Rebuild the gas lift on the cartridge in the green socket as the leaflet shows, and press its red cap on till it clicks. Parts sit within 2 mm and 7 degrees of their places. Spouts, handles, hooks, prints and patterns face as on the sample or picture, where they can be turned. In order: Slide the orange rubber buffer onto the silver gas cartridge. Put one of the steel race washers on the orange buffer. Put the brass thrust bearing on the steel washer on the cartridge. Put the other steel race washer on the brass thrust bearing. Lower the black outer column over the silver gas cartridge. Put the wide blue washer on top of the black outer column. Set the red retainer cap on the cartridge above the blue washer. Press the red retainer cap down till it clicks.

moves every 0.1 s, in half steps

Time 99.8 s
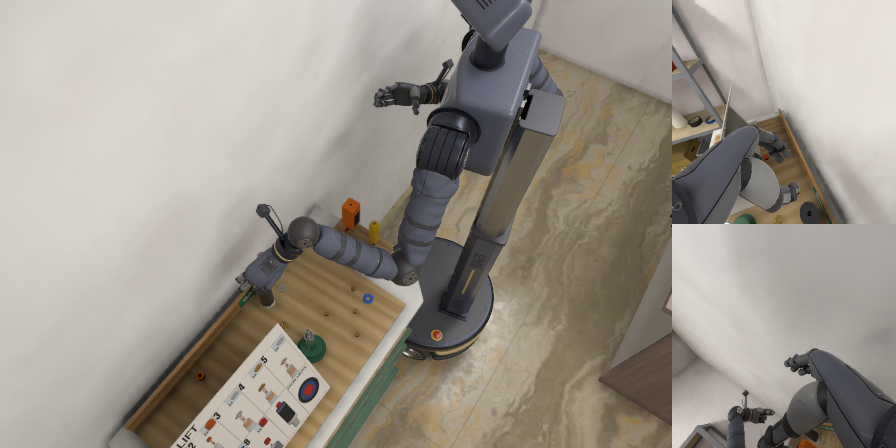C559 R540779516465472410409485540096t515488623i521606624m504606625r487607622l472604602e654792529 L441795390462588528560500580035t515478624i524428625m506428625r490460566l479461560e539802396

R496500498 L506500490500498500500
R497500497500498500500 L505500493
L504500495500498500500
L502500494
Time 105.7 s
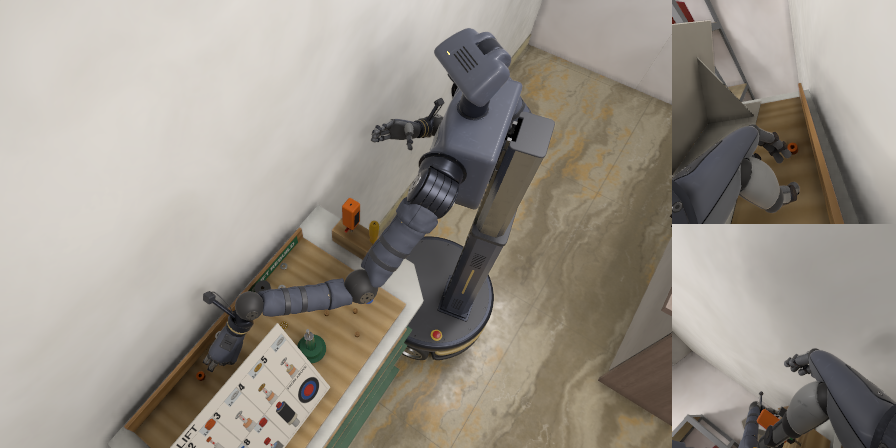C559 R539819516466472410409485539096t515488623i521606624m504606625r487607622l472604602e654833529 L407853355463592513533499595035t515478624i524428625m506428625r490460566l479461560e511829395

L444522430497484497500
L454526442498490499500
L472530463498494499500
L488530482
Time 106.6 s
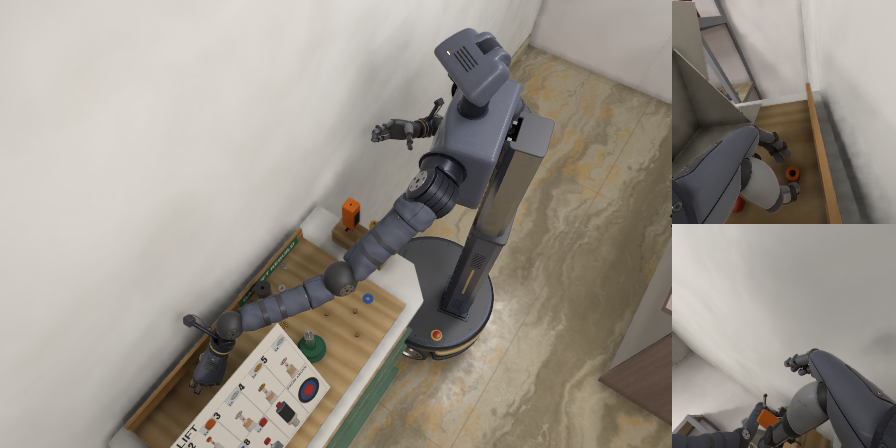C559 R539819516466472410409485539096t515488623i521606624m504606625r487607622l472604602e654833529 L399861344464593510526500597035t515478624i524428625m506428625r490460566l479461560e498815394

L495524502
L495528502
L497522501
L500512500
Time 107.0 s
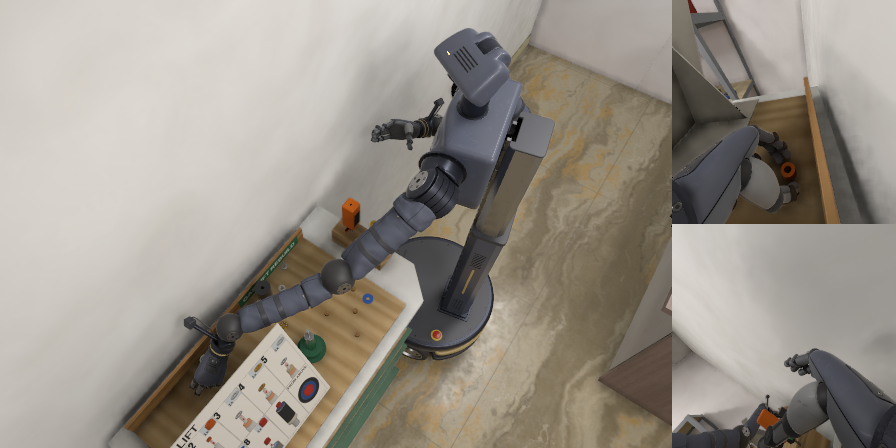C559 R539819516466472410409485539096t515488623i521606624m504606625r487607622l472604602e654833529 L398866344464593510526500597035t515478624i524428625m506428625r490460566l479461560e496813395

hold
hold
L500506500t500496500i500504500m500503501
Lt500495500i500505500m500504501
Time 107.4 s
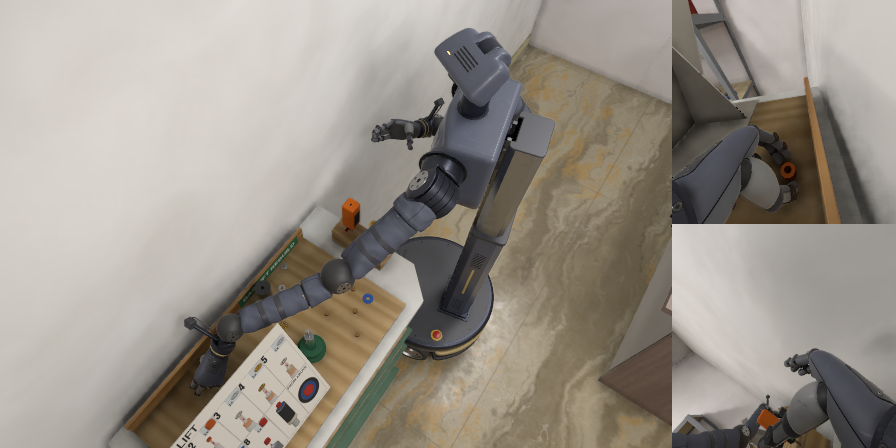C559 R539819516466472410409485539096t515488623i521606624m504606625r487607622l472604602e654833529 L398866344464593509526501597034t515478624i524429625m507429625r490460566l479461560e496813395

Li500505500
L499508502t500496500i500505500m499505500
Lt500497500i500505500m499505500
Lt500497500i500505500m499505500
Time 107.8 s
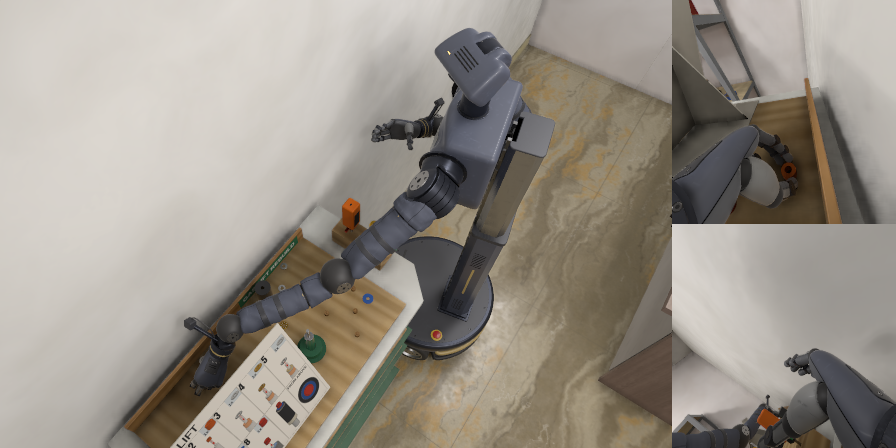C559 R539819516466472410409485539096t515488623i521606624m504606625r487607622l472604602e654833529 L398866343464593509526501597023t516472624i524436626m507431626r490460566l479461560e495813395

Lt499496500i500505500m500506500
Lt500501500i500501500
Lm500506499
Lt500501500m499506499
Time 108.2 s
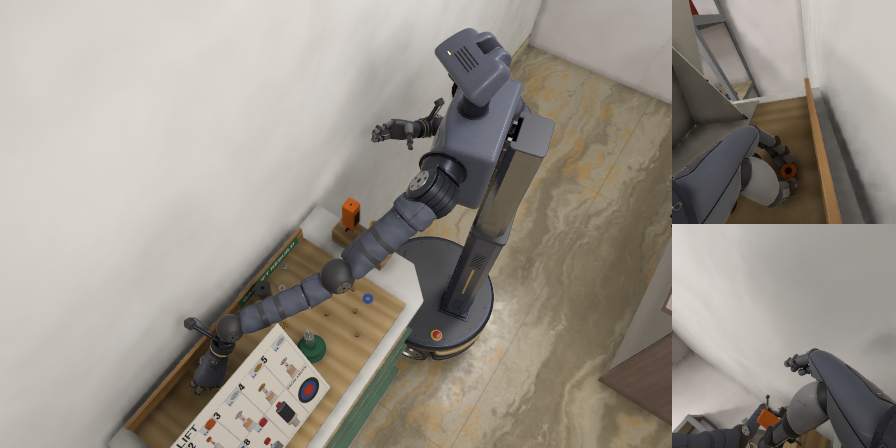C559 R539819516466472410409485539096t515488623i521606624m504606625r487607622l472604602e654833529 L398866343464593509526501597022t515473624i524438626m507434626r490460566l479461560e495813395

Lm499506500
hold
Lm500506500
Lm500507499
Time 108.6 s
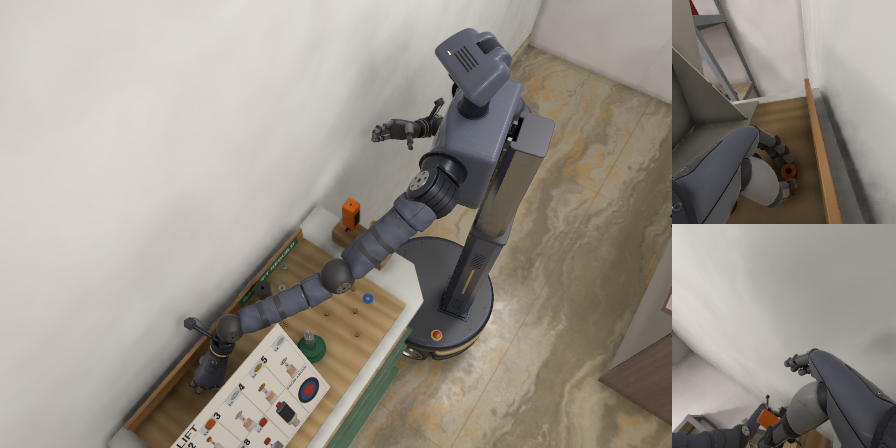C559 R540819516466472410409485539096t515488623i521606624m504606625r487607622l472604602e654833529 L398866343463593509526501597021t515473625i524438626m507437626r490460566l479461560e495813395

Lm500508499
Lm499508499
Lt500498500i500501500m499503499
Lt501489497i499506498m499506496r500500499l500500499
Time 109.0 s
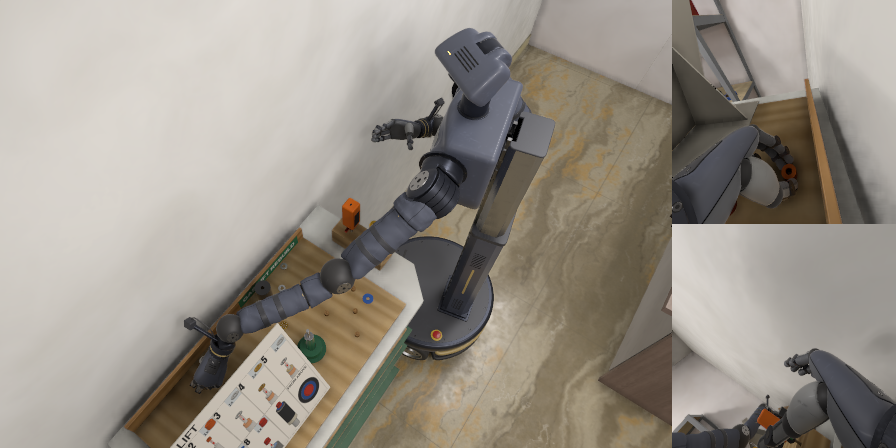C559 R540819516466472410409485539096t515488623i521606624m504606625r487607622l472604602e654833529 L398866343463593509526501597019t515472625i524438626m507439626r490460566l479461560e495813395

Lt502479494i498510497m499510495r500500497l501500497
Lt502474491i498513496m499514494
Lr500500497l501499497
Li498513495r500500497
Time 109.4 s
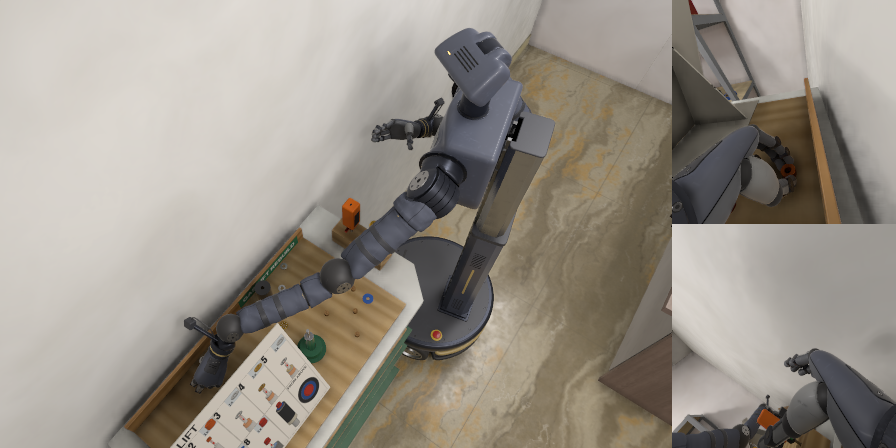C559 R539819516466472410409485539096t515488623i521606624m504606625r487607622l472604602e654833529 L398866343464593509526501597012t515468624i524441625m506441625r490460563l479460556e495813395

Lm499513494r500500497l500500498
Lr500500497l500500498
hold
Li498510496r500499497l500499498
hold
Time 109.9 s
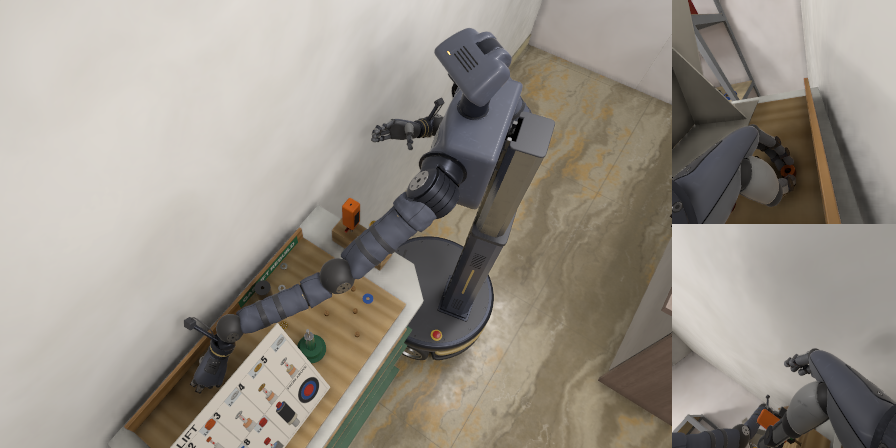C559 R539819516466472410409485539096t515488623i521606624m504606625r487607622l472604602e654833529 L398866343464593509526501597011t515468624i523442625m506441625r490460559l479460554e495813395

hold
L503496503r500499498l500499498
L502484505
L508466507t501481494i499509497m500510496
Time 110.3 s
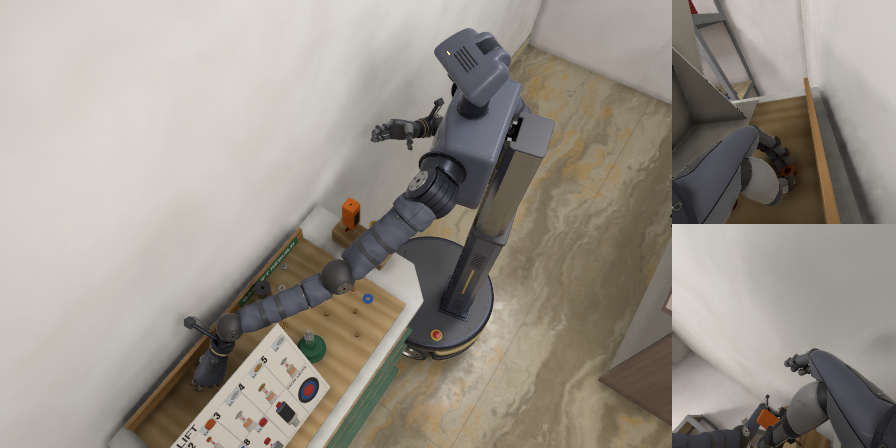C559 R539819516466472410409485539096t515488623i521606624m504606625r487607622l472604602e654833529 L398865344464593510526500597011t515467624i523441625m506442625r490459557l478458551e496814395

L521456513t501486495i499507497m500508497r499499499
L541454526500502500500i499507498r499498499
L560458539500504500500t501482494i499509497m499510496e570560488
L575466550500506500500t502479493i498510497m499511495
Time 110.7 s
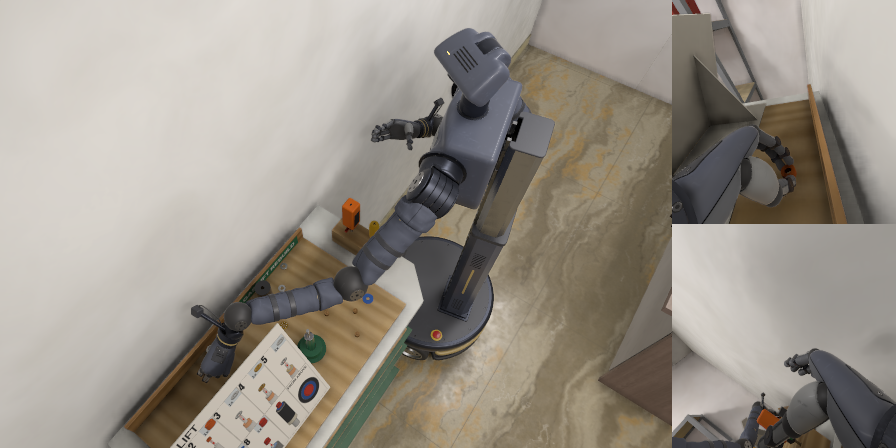C559 R539819516466472410409485539096t515488623i521606624m504606625r487607622l472604602e654833529 L406855349464593510527501596012t515468624i524441625m506441625r490457556l478458551e507824393

L585472556502510501500t502478492i498511496
L591476557503516499500
L593478558501518498500m499512494
L594480556500520500500
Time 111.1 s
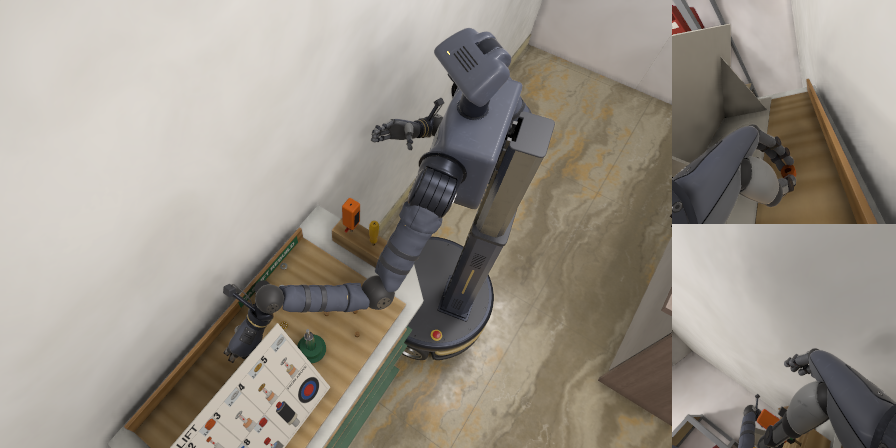C559 R539819516466472410409485539096t515488623i521606624m504606625r487607622l472604602e654833529 L425849362465593513537501593011t515467624i524441625m506442625r490457556l478458551e525836393

L595482554501522498500
L594480551501524498500e587522492
L595478548501526498500
L599472538503526499500
